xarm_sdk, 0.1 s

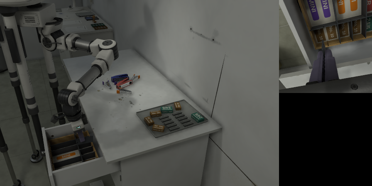R 499 -456 180, 12 6 -99, -47 88 0, 2. Base. Camera 843 -1331 942, -8 86 -50, 100 9 0
arm.set_servo_cartesian([498.7, -456.1, 179.8, -180.0, 7.7, -151.7])
arm.set_gripper_position(15)
base.move(0.0, 0.0, 0.0)

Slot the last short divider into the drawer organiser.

arm.set_servo_cartesian([501.3, -453.7, 126.2, -179.8, 7.6, -151.7])
arm.set_gripper_position(0)
base.move(0.0, -0.1, 0.0)
